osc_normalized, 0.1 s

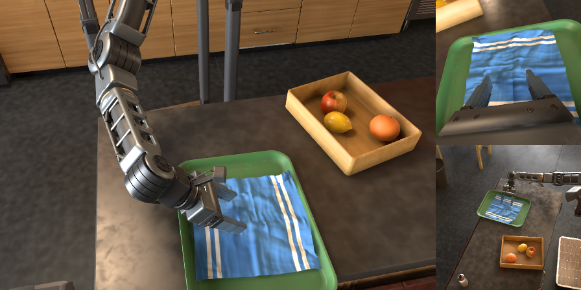R 914 -45 44, 7 71 -70, 99 -10 0, 73. Camera 1357 -230 750, -65 22 -72, 31 95 0

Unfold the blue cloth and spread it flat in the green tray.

[0.002, 0.000, 0.008, 0.000, 0.001, 0.007, -0.56]
